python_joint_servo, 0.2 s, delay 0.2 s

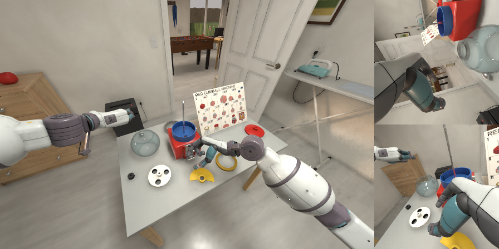R joints 46 45 -31 124 76 -52 34, 553 -26 881, -31 70 -64, 90 43 3, 33, tips 21 19 153, 22 90 155, 9 54 93. L joints 136 78 -123 129 6 -31 13, 719 326 1004, 84 32 -44, -37 93 -2, 34, tips 21 -21 153, 22 -95 155, 9 -54 93. Torso joints 418. Base. Head 0 41. Camera 226 0 1378, 75 0 -66, 0 -100 0
right.servo_j([0.807, 0.787, -0.544, 2.160, 1.325, -0.907, 0.587])
right.gripper.move(0.033)
right.move_thumb(0.021, 0.019, 0.153)
right.move_index(0.022, 0.090, 0.155)
right.move_middle(0.009, 0.054, 0.093)
left.servo_j([2.370, 1.364, -2.151, 2.251, 0.101, -0.541, 0.235])
left.gripper.move(0.034)
left.move_thumb(0.021, -0.021, 0.153)
left.move_index(0.022, -0.095, 0.155)
left.move_middle(0.009, -0.054, 0.093)
torso.move(0.418)
base.move(0.000, 0.000, 0.000)
head.move(0.002, 0.722)

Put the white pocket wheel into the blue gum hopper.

right.servo_j([0.867, 0.608, -0.707, 2.168, 0.976, -1.008, 0.769])
right.gripper.move(0.024)
right.move_thumb(0.021, 0.023, 0.153)
right.move_index(0.022, 0.087, 0.155)
right.move_middle(0.009, 0.054, 0.092)
left.move_thumb(0.022, -0.021, 0.153)
left.move_index(0.021, -0.095, 0.155)
head.move(0.003, 0.722)
